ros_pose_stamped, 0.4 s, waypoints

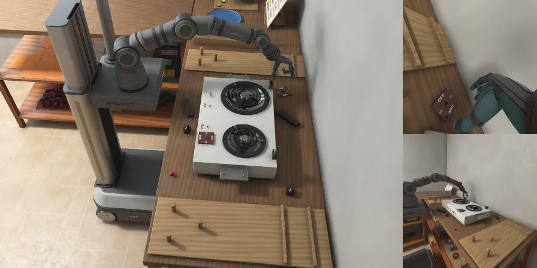R 722 71 87, 10 -25 -96, 97 24 3, 46, tips 11 -1 103, 13 79 104, 5 37 62. Base. Camera 472 -1242 1140, -6 67 -74, 100 8 0
pose: {position: {x: 0.7221, y: 0.0715, z: 0.0871}, orientation: {x: 0.611, y: 0.780, z: -0.069, w: 0.116}}
gripper: {position: 0.0462}
thumb: {thumb_x: 0.0107, thumb_y: -0.0008, thumb_z: 0.1025}
index: {index_x: 0.0126, index_y: 0.0792, index_z: 0.1035}
middle: {middle_x: 0.0048, middle_y: 0.0368, middle_z: 0.0624}
base: {forward: 0.0000, left: 0.0000, turn_left: 0.000}

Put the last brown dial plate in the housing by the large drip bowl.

pose: {position: {x: 0.7315, y: 0.0647, z: 0.0428}, orientation: {x: 0.584, y: 0.798, z: -0.070, w: 0.133}}
gripper: {position: 0.0464}
thumb: {thumb_x: 0.0117, thumb_y: -0.0007, thumb_z: 0.1025}
index: {index_x: 0.0125, index_y: 0.0800, index_z: 0.1040}
middle: {middle_x: 0.0047, middle_y: 0.0363, middle_z: 0.0631}
base: {forward: 0.0000, left: -0.0001, turn_left: 0.000}
